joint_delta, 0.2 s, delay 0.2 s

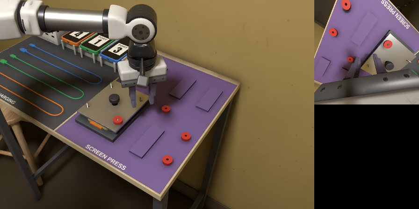R joints -48 99 89 109 81 88 73, 709 -61 933, 0 0 -100, -71 71 0, 37. Torso joints 624. Base. Camera 217 -361 1471, 64 33 -69, 48 -88 3

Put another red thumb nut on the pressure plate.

R563522532412483479049500 B500500500
